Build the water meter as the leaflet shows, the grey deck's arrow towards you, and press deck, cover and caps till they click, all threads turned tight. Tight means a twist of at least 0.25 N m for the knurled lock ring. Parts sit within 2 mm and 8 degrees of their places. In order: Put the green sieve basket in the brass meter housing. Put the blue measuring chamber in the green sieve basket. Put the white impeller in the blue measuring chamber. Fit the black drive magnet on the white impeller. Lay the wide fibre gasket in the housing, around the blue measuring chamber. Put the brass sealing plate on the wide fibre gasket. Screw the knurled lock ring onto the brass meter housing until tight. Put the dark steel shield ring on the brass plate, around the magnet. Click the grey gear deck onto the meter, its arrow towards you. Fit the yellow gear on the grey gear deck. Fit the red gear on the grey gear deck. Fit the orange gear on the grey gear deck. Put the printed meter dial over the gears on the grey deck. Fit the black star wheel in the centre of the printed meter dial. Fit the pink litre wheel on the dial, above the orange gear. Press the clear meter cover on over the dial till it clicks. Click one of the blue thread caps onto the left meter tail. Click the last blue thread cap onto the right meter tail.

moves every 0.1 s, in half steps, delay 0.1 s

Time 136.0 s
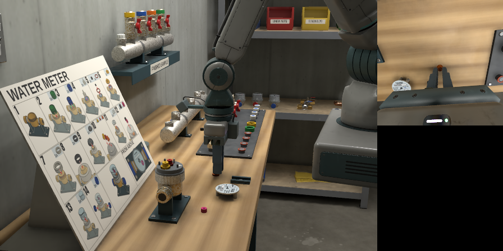C516 R514598500500600500523500597011e558463500

R500482500500498500500
R498460497500494500500
R491432484500480500500
R483416471500466500500
R469420446500456500500
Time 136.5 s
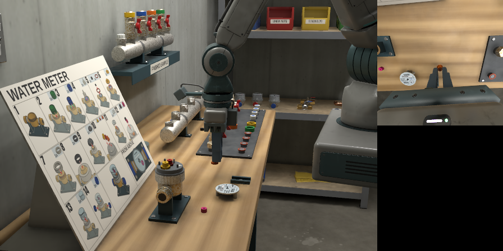C516 R512583495499600500505500600011e566457501

R458434427499450498500
R448450414499446498500
R445462409500444500500
R446470406500446500500
R449472407500450500500e474530467
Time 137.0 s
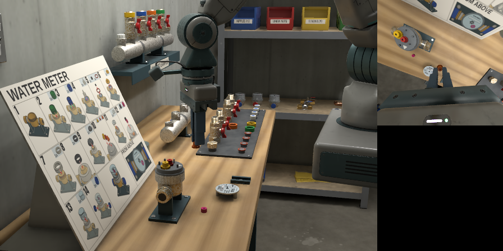C516 R499572474500600500461500592011e565459497

R454480420498460501500e477530467
R465490435498472501500e475528473
R477502460500484500500
R487510482500492500500
R497510495
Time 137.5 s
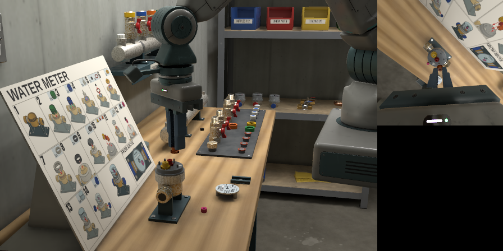C516 R491570460500600500440500580011e559466491

R499504498
R500502500
hold
hold
hold
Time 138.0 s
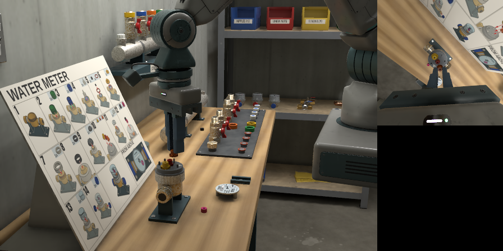C516 R491571459500600500440500580011e559466491

hold
hold
hold
R500502500
R502504499
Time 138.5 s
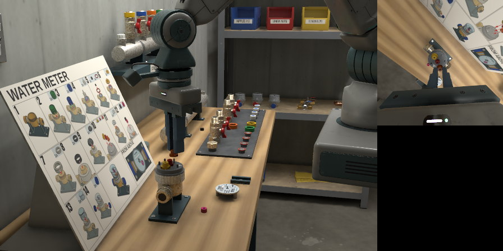C516 R491571459500600500440500580011e559466491

R502506499
R502508499
R500510500
R500510500
R500510500
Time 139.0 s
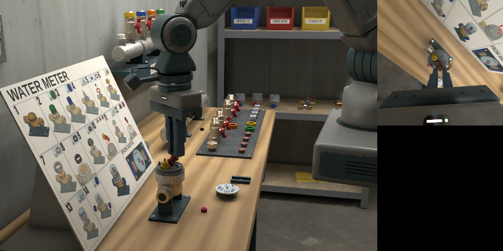C516 R491573459500600500440500580011e558467490

R500510500
hold
R500502500
hold
hold
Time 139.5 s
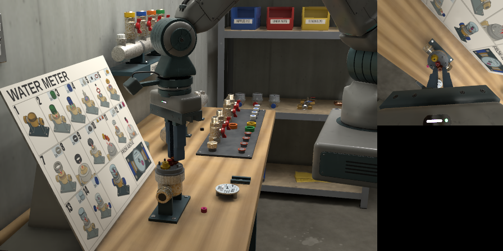C516 R491575459500600500440500580011e558467490

R500502500500500500506
hold
hold
hold
R501498502
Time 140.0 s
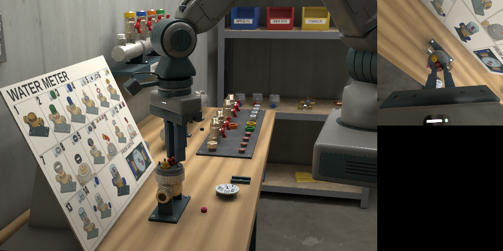C516 R491575459500600500440500580017e558467490

hold
hold
hold
R506490503
R518482508500504500540
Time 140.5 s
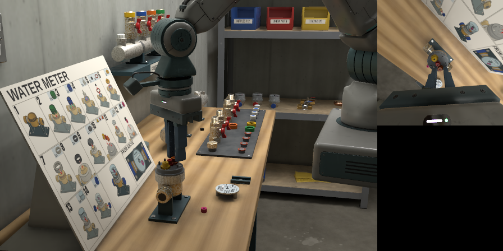C516 R492574460500600500441500580017e558467490

R547492521500514500540
R577512534500524500536
R594530543500530500500
R595544545500534500500
R573560534500530500500
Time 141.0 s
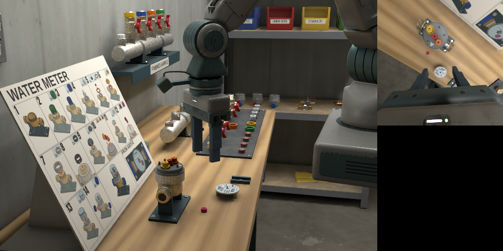C516 R511579468500600500459500591061e568458494

R547564521500522500500
R524552509500514500500
R509532504
R501516502500502500500
R500508500
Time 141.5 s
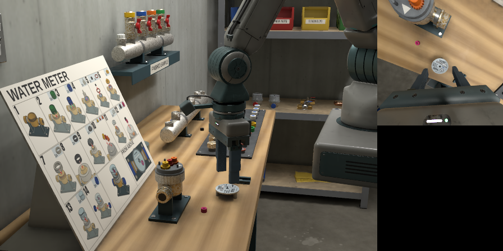C516 R517591471500600500470500596061e566461491

hold
hold
hold
hold
hold
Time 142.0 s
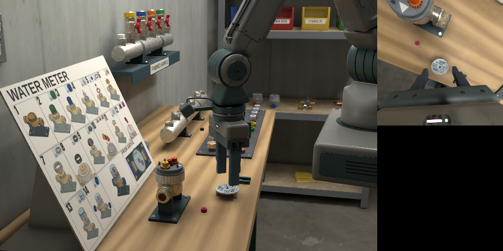C516 R518591471500600500470500596061e566461491

R500508500
R500518500
R500526500
R500528500502500499500
R500524500
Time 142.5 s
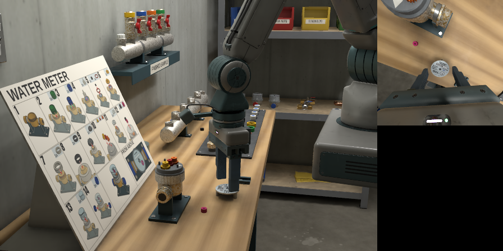C516 R518596471500600500470500596061e563464489

R500516500
hold
hold
R500500500500500500486
hold
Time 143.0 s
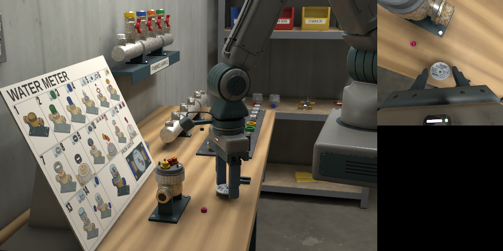C516 R518598471500600500470500596049e562465488

hold
hold
hold
hold
R500480500
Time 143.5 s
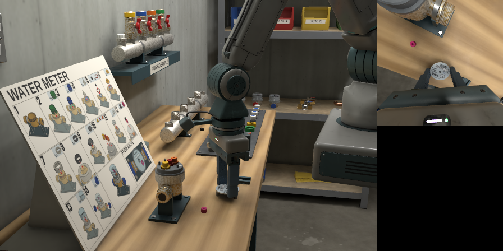C516 R518598471500600500470500595049e562465488

R498456501
R490424494498502501500
R476400486
R453398474500502500500e533478509
R431412464
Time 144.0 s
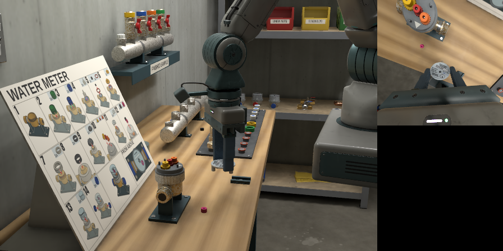C516 R512577468500600500472500596049e570457493

R413434453
R403452452500502500500
R412480456
R431504464
R460518479
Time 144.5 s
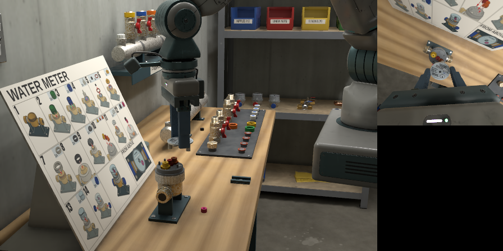C516 R489568456500600500473500596049e561466487

R484520493
R497514499
R500510500
hold
hold
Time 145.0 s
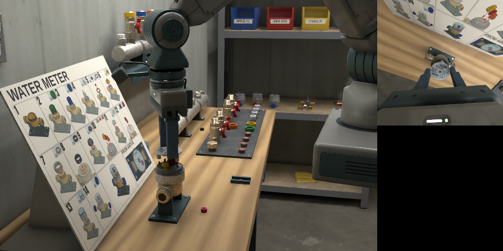C516 R488571455500600500473500596049e558469486

hold
hold
hold
hold
hold
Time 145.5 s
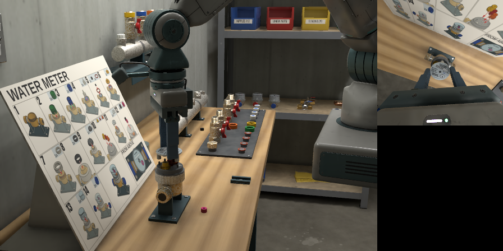C516 R488571455500600500473500596049e559469486

hold
R501504502
R501508502
R500508500
R500508500
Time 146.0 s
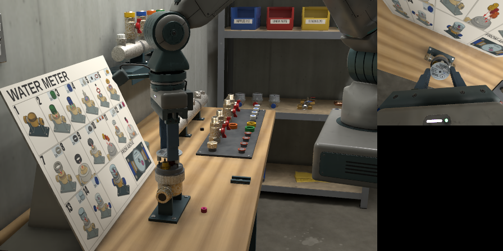C516 R488572455500600500473500596049e558469486

R500508500
R501508502
R500508500
R500506500
hold
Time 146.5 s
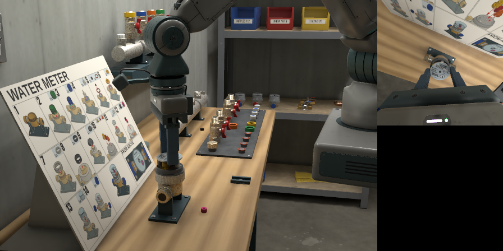C516 R488574455500600500473500596049e557470486

hold
R500500500502500499506
hold
hold
R501500502
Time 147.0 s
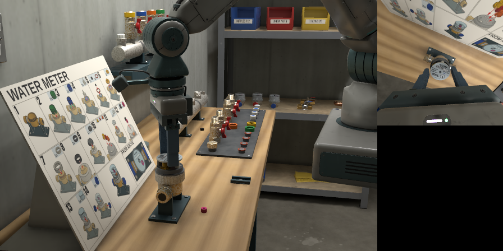C516 R488574455500600501473499596055e557470485

hold
hold
hold
R500484504
R503472512
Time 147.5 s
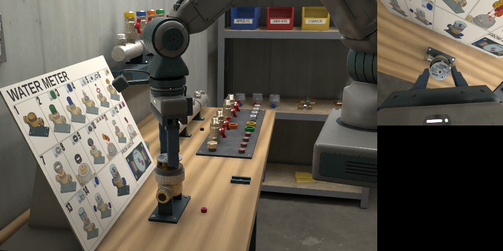C516 R488572456500600501473499596055e558470486

R511472547499506503500
R521478585498512504466
R526480610498518504500
R526482617500522504500
R526486617500526504500
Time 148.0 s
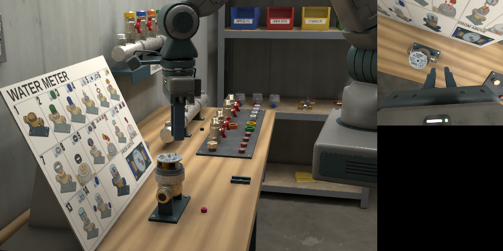C516 R494567481496600500487500599021e565459497

R527486618500528507500e537464544
R525486619500530507500
R525488619501532506500
R525490619501532506500
R525490619502532508500
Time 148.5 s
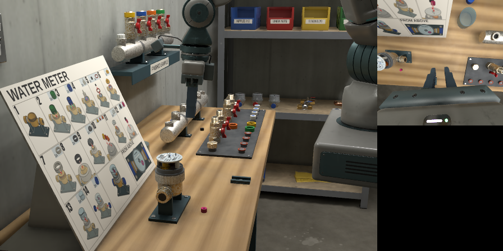C516 R500564513490599501516500599021e574451509

R525490619502534508500
R523494620502534508500
R523500620504534507500
R525508619504536507500
R524516618504534507500
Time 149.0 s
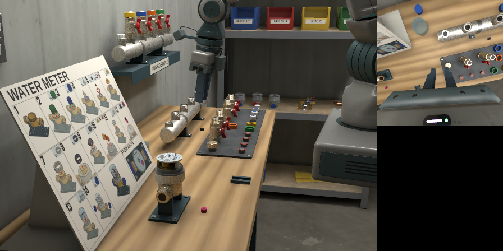C516 R507564545484598508546500589021e579447519

R522524619506534506500
R522532619506534506500
R523536616506532506500e461516525
R523536616506530506500e458520531
R519540614506528506500
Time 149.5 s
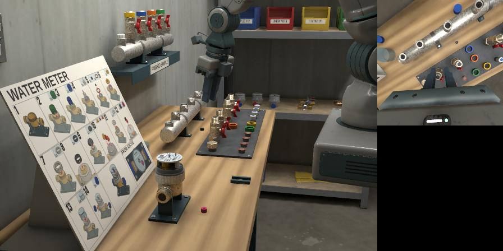C516 R512572574483597516568500573021e570451527

R507552609506526506500
R494562598506524503500
R480568569505520501500
R468566541504516502500
R473548518502510503500
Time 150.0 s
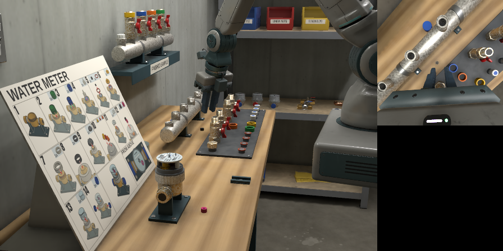C516 R510588595484596524582500557021e554463539

R483528507501504502500
R494512501
R496506500
hold
R500500500
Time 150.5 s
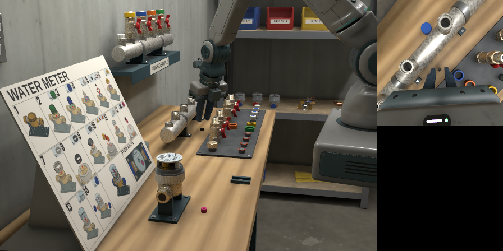C516 R507592596484596524583500556021e550466541

hold
hold
hold
R497510499500502500500
R496520500
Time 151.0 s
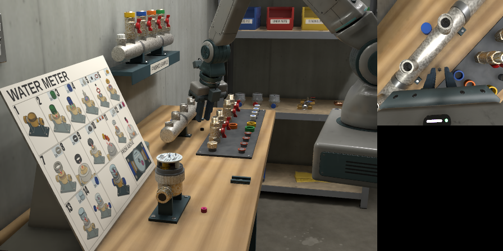C516 R507594596484596525583500555021e550466541

R496526500
R497528502
R498522501
R499514503
R500506500
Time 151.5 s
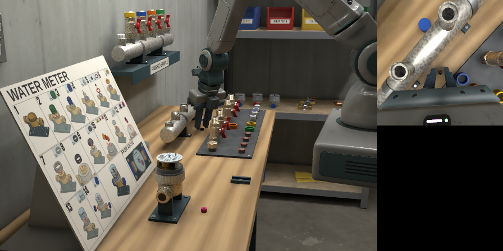C516 R506599597484596525583500555021e547470544

hold
R500500500
R500500500500500500488
hold
hold
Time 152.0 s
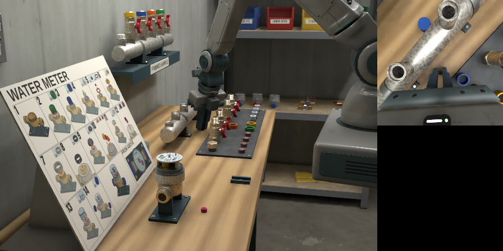C516 R506599597484596525583500555011e547470544

hold
R500500500500500500497
R500500500500500500507
hold
hold
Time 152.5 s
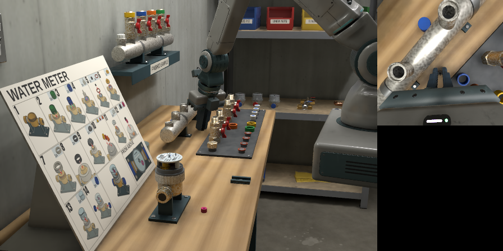C516 R506599597484596525583500555011e547470544

hold
hold
R501480497
R502458492500496500500
R504428470500488500500
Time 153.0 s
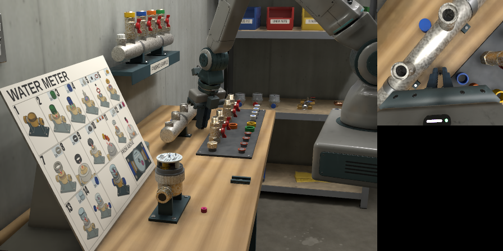C516 R506595596483596524583500556011e549467542

R501412446500482500500
R492422414500478500500
R485448391500474500500
R481470379502470499500
R481482375500468500500
